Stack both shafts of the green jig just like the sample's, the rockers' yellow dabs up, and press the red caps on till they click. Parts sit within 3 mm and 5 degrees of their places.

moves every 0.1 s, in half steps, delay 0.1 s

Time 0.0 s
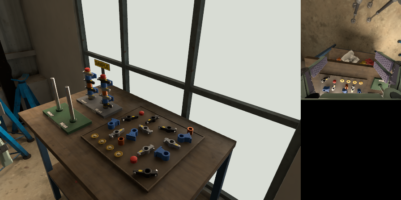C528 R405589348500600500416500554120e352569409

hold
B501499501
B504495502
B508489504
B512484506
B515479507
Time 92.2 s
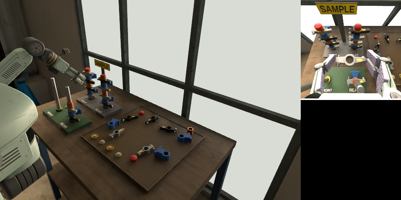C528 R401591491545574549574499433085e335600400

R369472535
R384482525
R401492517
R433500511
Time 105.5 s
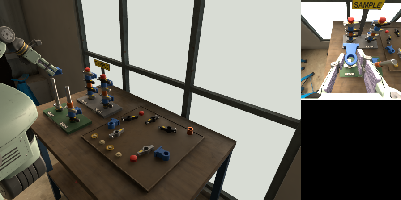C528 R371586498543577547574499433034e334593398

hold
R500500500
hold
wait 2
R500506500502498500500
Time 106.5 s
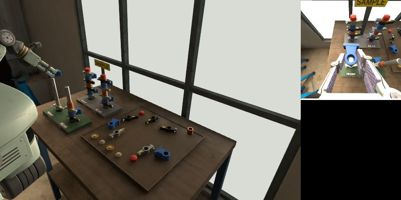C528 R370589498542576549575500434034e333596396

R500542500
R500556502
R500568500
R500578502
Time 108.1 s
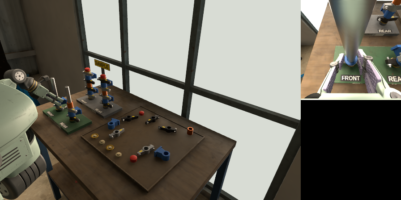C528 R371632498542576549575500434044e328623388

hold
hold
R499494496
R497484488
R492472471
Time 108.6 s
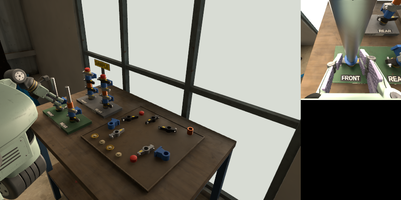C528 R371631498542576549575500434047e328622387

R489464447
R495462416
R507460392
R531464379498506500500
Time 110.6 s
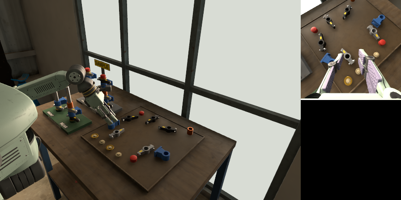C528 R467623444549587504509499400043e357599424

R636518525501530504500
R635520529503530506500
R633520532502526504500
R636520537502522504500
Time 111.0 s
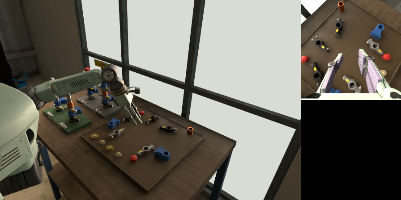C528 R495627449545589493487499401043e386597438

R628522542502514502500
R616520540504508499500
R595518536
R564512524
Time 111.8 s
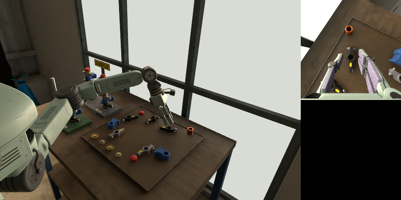C528 R528633460543590490477500403043e417598441

hold
hold
R500522500
R500542500500502500500
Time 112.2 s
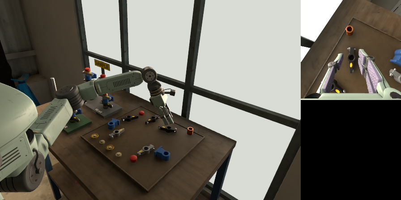C528 R528634460543590490477501403043e416599442

R500550500
R500546500
R500536500
R500524500
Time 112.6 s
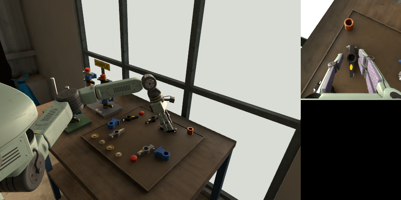C528 R528644460543590490476500403043e416603442

hold
hold
R500500500
R500500500498500500477
hold
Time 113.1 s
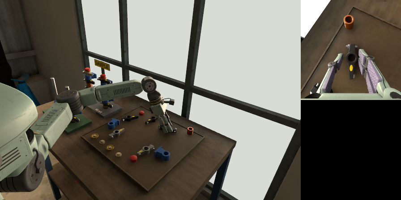C528 R528645460543590490476500403043e415604442

R500500500500500500500
hold
hold
hold
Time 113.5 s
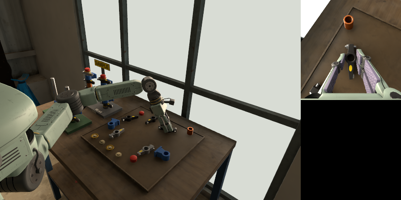C528 R528645460543590489476500403030e416604442

hold
hold
hold
hold
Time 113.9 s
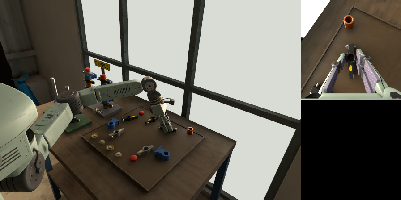C528 R528645460543590489476500403030e415604442

R500494500
R500482500
R496456501
R488434500
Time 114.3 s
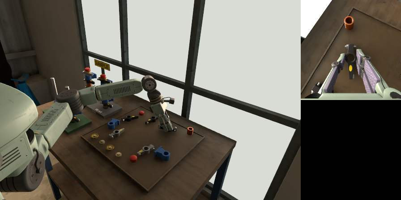C528 R528641460543590490476500403030e416602442

R466412504500494500500
R443400509500484500500e453454494
R417402517500468500500e430452491
R400412519500452500500
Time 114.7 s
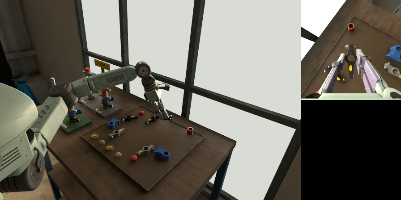C528 R519624461544590494485500401030e410595441

R388422524498438500500
R382430527498432500500
R378440527498430502500
R375446530498428502500
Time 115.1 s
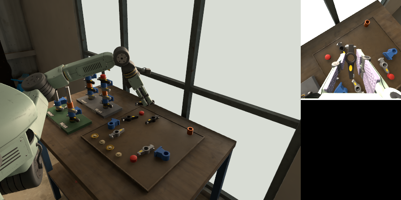C528 R492607467541590516536500407030e384580433

R373450530498428502500e424470457
R371452530500428500500e430484460
R369458533500426500500e439496467
R371462532500428502500e450494468
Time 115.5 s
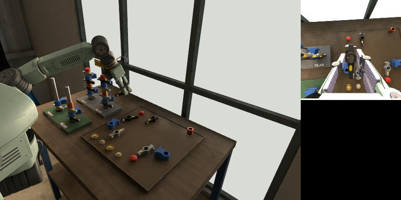C528 R465597474528590534578500438030e369576425

R369466535498428502500
R365466535500426500500
R363468533500426500500
R365472533500428502500
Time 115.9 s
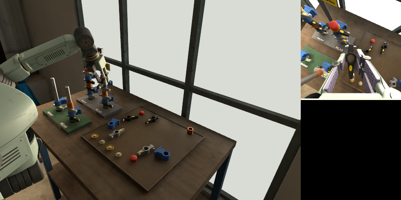C528 R437590481507590543599499486030e359570416

R363474535500428502500
R367478535500428500500
R365482535500428500500
R365484533500428502500
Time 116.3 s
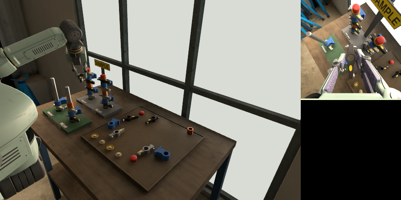C528 R408586489484590540592499538030e356564408

R367488533500436502500e496508502
R367494535502444502500e494524513
R385508531500462502500e489522505
R404512524500478502500
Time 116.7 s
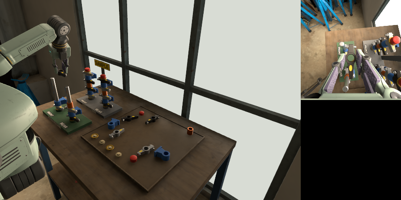C528 R381585496470590530570500571030e355567409

R436512516500490502500
R465512508
R488506503
hold
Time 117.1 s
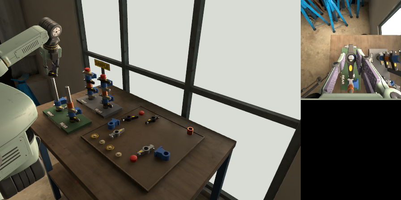C528 R372587498467590529567500574030e352568408

hold
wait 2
R502506500502498500500
R502514500
R502520500500498500500
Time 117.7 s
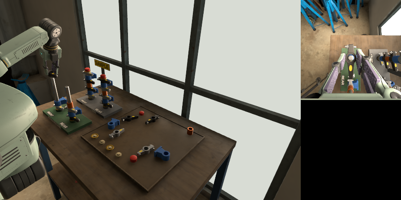C528 R372588498467590530566500575030e352568408

R500524500
R500528500
R500532500
R500542500
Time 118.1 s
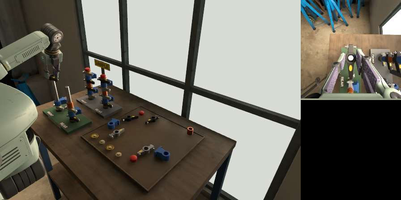C528 R372594498467590529566500575030e350572407

R502554500
R502564500
R500568500
R500572500
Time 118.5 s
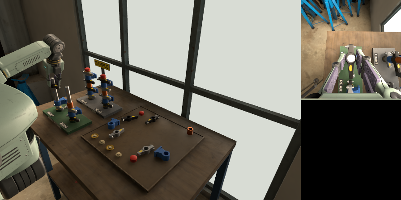C528 R372608498467590529566500575030e346578407

R500570500
R502566500
R502558500
R502540500
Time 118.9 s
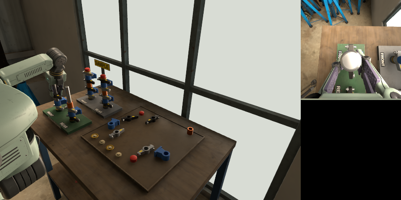C528 R372622498467590529566500575030e343584407

R500524500
R500510500
R500504500500500500515
R500506500500500500513
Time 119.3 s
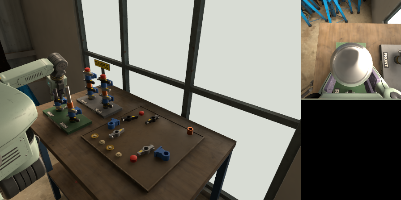C528 R372625498467590529566500575031e342586407

hold
R500500500
R500498500
hold
hold
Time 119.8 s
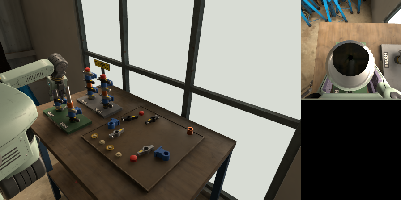C528 R372626498467590529566500575043e342586407

R500492500
R502480500
R505458495
R511436491
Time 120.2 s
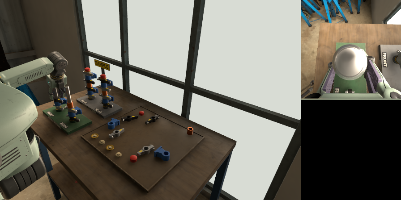C528 R372621498467590529566500575043e343584407

R526412483
R543396472
R564392462498504498500e531448504
R577400452498510498500e531454504
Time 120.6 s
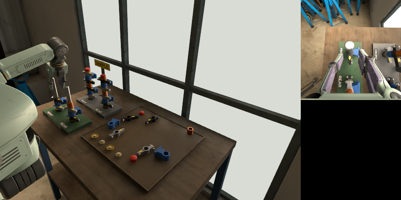C528 R381601492468590530567499574043e348573406

R590418444494526497500
R603434439491542493500
R609456436487554492500
R616474431485562492500
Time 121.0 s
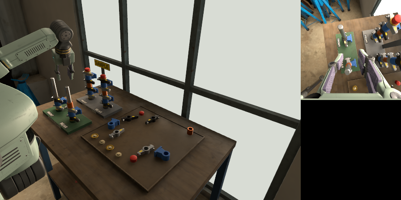C528 R402586479480593532585500553043e352567407

R620494430483564492500
R620512430483564494500e523520537
R618530433483564496500e528528547
R618542431482566498500
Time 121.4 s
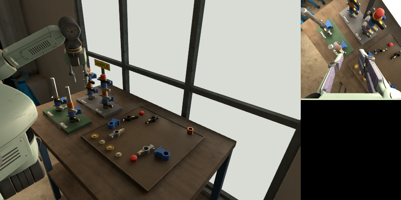C528 R428587464497596526600501508043e357570414

R613552433482566500500e537510536
R611560434482566500500e542506533
R609568434482566502500
R607572436482566504500
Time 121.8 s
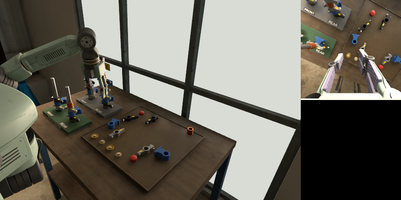C528 R451599449505599513592501461043e367573422

R603574439485564508500
R601576435487562508500
R599578437489554507500
R597578439493540505500
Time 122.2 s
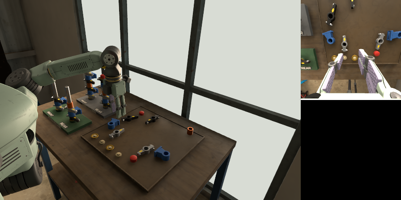C528 R472615436501600502566501425043e385579433

R599576439496524502500e595528534
R599570439
R590560448
R577550458
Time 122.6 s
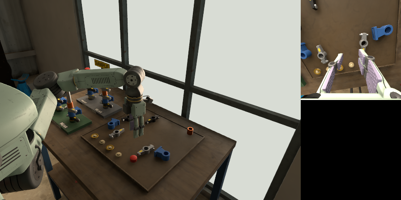C528 R490628424499600500558501418043e400582438

R553532475
R531516488
R514506496
hold
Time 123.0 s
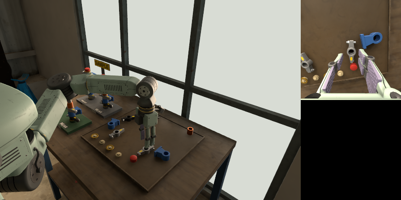C528 R500634419500600500558501419043e413584439

hold
hold
hold
R500522500
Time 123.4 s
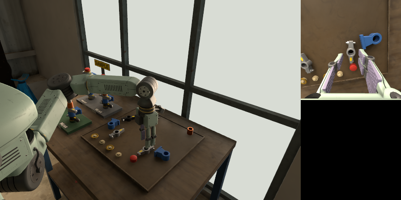C528 R501634419500600500558500419043e413584439

R498544500
R498550500
R500544500
R500534500
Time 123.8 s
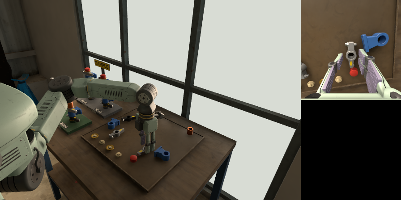C528 R500644420500600500558500419043e412588440

R500524500
R500512500
hold
hold
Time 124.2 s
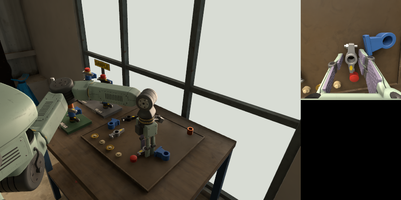C528 R500647420500600500558500419043e412590440

R500500500498500500477
hold
R500500500500500500500
hold
hold
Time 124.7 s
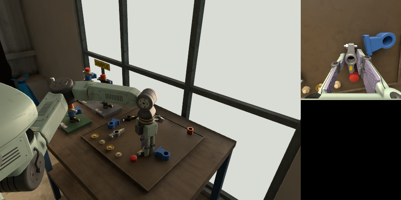C528 R500647420500600500558500419030e412590440

hold
hold
hold
hold
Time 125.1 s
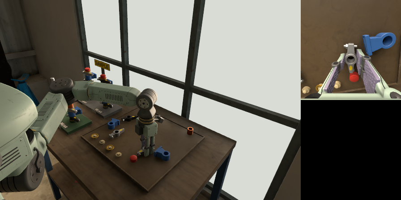C528 R500647420500600500558500419030e412590440

hold
R500492500
R498482500
R490462503
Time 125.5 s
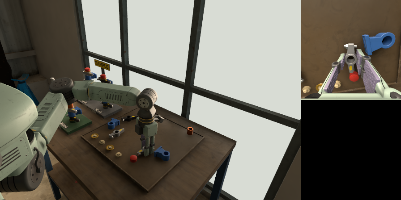C528 R500646419500600500558500419030e412589440

R481444508
R460424519500496500500
R439414530500488500500e438470488
R420414538500472500500
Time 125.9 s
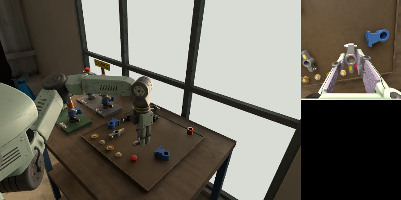C528 R492631423501600500561500421030e404583438

R409418544500454500500
R401422547500440500500
R399430549500436502500
R396434552500434502500
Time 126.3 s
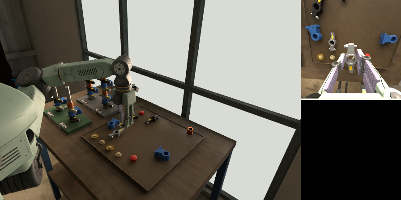C528 R475616432501600501584499446030e388577433

R392436554502432502500
R390438554502432500500e423474447
R390442554500432500500
R388446558498430502500
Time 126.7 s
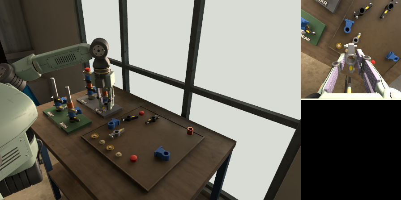C528 R449601445501600502600499498030e366569420

R388448558498430502500
R388452558500432502500
R388458558500434500500
R385466563500434500500e472496469
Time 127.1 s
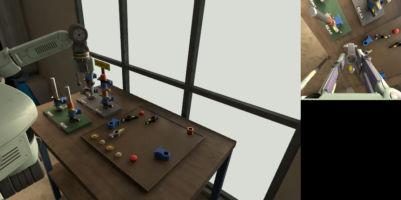C528 R425591457500600500589499547030e357564409

R387474565500440500500e480506482
R401488559498456502500e487508490
R420498550500472502500
R446506535500486502500
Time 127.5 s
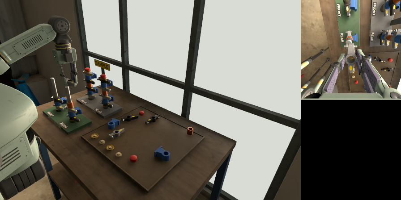C528 R405588470501600499568500573030e353565406

R470506520
R487504510
hold
hold
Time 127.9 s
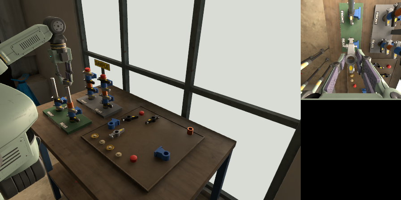C528 R401589472500600500567500574030e353566406

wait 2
R502506500500498500500
R502514500502496500500
R500522500502496500500
R500524500
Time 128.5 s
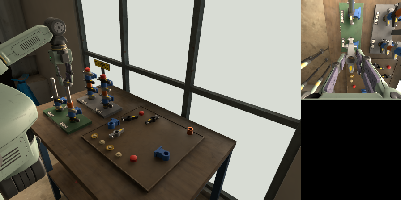C528 R401591472500600500566500575030e352567406

R500528500
R500534500
R500550500
R500560500
